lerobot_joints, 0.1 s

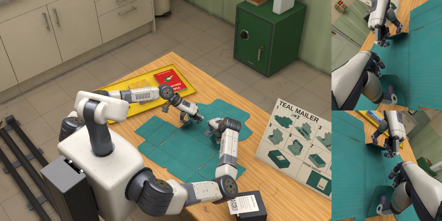R joints 53 12 -49 63 69 -58 -36, 660 12 39, 6 13 -99, 42 90 14, 30, tips 18 16 107, 16 77 107, 6 43 75, -10 40 66, -21 39 59. L joints 62 37 -70 71 96 -47 -41, 655 147 38, 7 -12 -99, -50 85 -14, 31, tips 18 -15 107, 16 -77 107, 6 -44 74, -10 -40 66, -22 -39 60. Torso joints 683. Base. Camera -428 -854 1500, 49 54 -68, 70 -71 -6
{"right_j1.pos": 53.2, "right_j2.pos": 12.0, "right_j3.pos": -48.7, "right_j4.pos": 62.8, "right_j5.pos": 68.5, "right_j6.pos": -58.5, "right_j7.pos": -36.5, "right_grip.pos": 31, "right_thumb_x.pos": 17.9, "right_thumb_y.pos": 15.6, "right_thumb_z.pos": 107.0, "right_index_x.pos": 16.2, "right_index_y.pos": 77.5, "right_index_z.pos": 107.2, "right_middle_x.pos": 6.0, "right_middle_y.pos": 43.5, "right_middle_z.pos": 74.5, "right_ring_x.pos": -9.7, "right_ring_y.pos": 40.0, "right_ring_z.pos": 66.2, "right_little_x.pos": -21.2, "right_little_y.pos": 39.0, "right_little_z.pos": 59.4, "left_j1.pos": 61.7, "left_j2.pos": 37.2, "left_j3.pos": -70.5, "left_j4.pos": 71.2, "left_j5.pos": 96.1, "left_j6.pos": -46.5, "left_j7.pos": -40.8, "left_grip.pos": 32, "left_thumb_x.pos": 18.2, "left_thumb_y.pos": -14.9, "left_thumb_z.pos": 107.2, "left_index_x.pos": 16.0, "left_index_y.pos": -77.3, "left_index_z.pos": 107.2, "left_middle_x.pos": 5.9, "left_middle_y.pos": -43.7, "left_middle_z.pos": 74.5, "left_ring_x.pos": -10.1, "left_ring_y.pos": -40.0, "left_ring_z.pos": 65.9, "left_little_x.pos": -21.6, "left_little_y.pos": -38.7, "left_little_z.pos": 59.9, "t1.pos": 682.6, "forward.pos": 0.0, "left.pos": 0.0, "turn_left.pos": 0.0}

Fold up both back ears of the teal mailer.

{"right_j1.pos": 52.0, "right_j2.pos": 11.3, "right_j3.pos": -48.8, "right_j4.pos": 60.8, "right_j5.pos": 68.6, "right_j6.pos": -56.7, "right_j7.pos": -38.5, "right_grip.pos": 32, "right_thumb_x.pos": 15.9, "right_thumb_y.pos": 14.6, "right_thumb_z.pos": 107.0, "right_index_x.pos": 15.9, "right_index_y.pos": 77.2, "right_index_z.pos": 106.7, "right_middle_x.pos": 6.0, "right_middle_y.pos": 43.5, "right_middle_z.pos": 74.8, "right_ring_x.pos": -9.8, "right_ring_y.pos": 40.1, "right_ring_z.pos": 66.6, "right_little_x.pos": -20.9, "right_little_y.pos": 39.1, "right_little_z.pos": 59.4, "left_j1.pos": 60.7, "left_j2.pos": 36.5, "left_j3.pos": -71.6, "left_j4.pos": 69.4, "left_j5.pos": 97.3, "left_j6.pos": -44.5, "left_j7.pos": -43.1, "left_grip.pos": 32, "left_thumb_x.pos": 16.7, "left_thumb_y.pos": -14.1, "left_thumb_z.pos": 106.8, "left_index_x.pos": 16.1, "left_index_y.pos": -78.0, "left_index_z.pos": 107.2, "left_middle_x.pos": 5.9, "left_middle_y.pos": -43.7, "left_middle_z.pos": 74.4, "left_ring_x.pos": -10.2, "left_ring_y.pos": -40.0, "left_ring_z.pos": 65.7, "left_little_x.pos": -20.7, "left_little_y.pos": -38.6, "left_little_z.pos": 59.5, "t1.pos": 680.9, "forward.pos": 0.0, "left.pos": -0.1, "turn_left.pos": 0.0}
